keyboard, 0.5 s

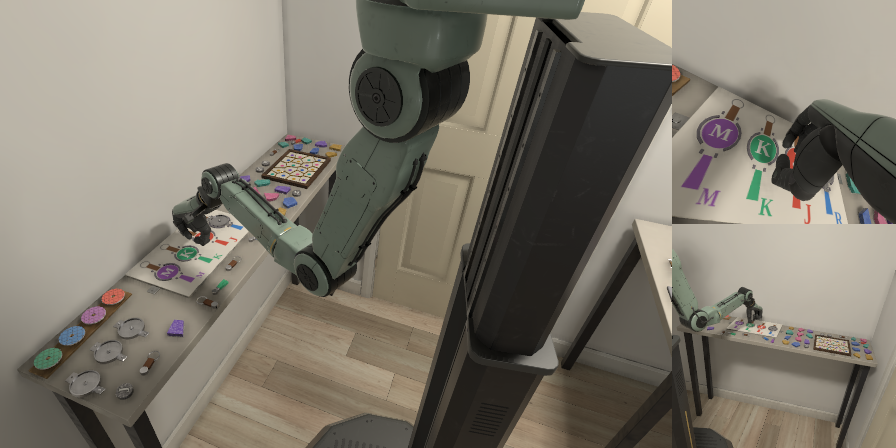R -365 745 893, -1 100 1, -82 -1 57, 4, tips 22 39 129, 24 73 131, 8 52 89, -14 48 79. Base. Camera 787, 2 60 80, 100 -3 0

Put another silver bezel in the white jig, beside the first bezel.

> a28 f4 s116 e1
